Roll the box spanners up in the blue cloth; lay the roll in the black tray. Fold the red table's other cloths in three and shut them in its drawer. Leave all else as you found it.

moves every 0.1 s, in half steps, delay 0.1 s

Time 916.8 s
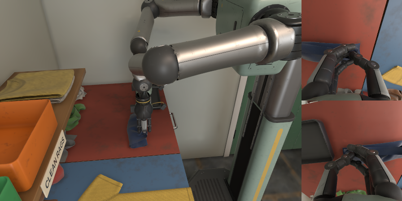C533 R491657481500600500502500400000t500498642i523498643m500513648r477497643e503552546 L493659439500600500504500400000t500502642i523500643m500487648r477501643e510554376

R506502500500500506500 L506500500500500506500
R509504501499500511500 L508502499500500513500
R511504501501500515500 L510504499499500517500
R513504500502500518500 L510504499499500517500
R513504500502500518500 L510504499501500516500
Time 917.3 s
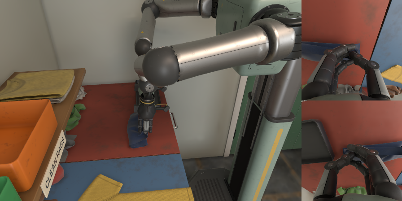C533 R492658481491600500502500400000t500498642i523498643m500513648r477497643e503553546 L494660439491600499504500400000t500502642i523500643m500487648r477501643e510554375

R513504500502500518500 L511504501502500518500
R513504500500500519500 L513504500500500519500
R513506500500500519500e497504492 L513504500500502519500
R511506501500500519500 L513504500500502519500
R513504500500500519500 L511504501500500519500
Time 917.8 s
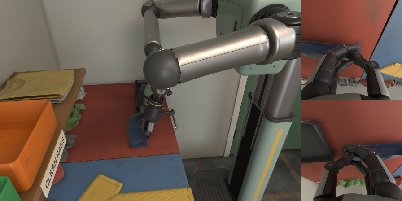C533 R495660481474596501502501400000t500498642i523498643m500513648r477497643e503555545 L496661439474597500504501400000t500502642i523500643m500487648r477501643e510556374

R513504500502500518500 L510506499500500519500
R511504501502500518500 L510504499500500519500
R511506501500500519500 L512504498502500518500
R511506501499500517500 L511504501502500518500
R511504501501500516500 L511502501499500517500
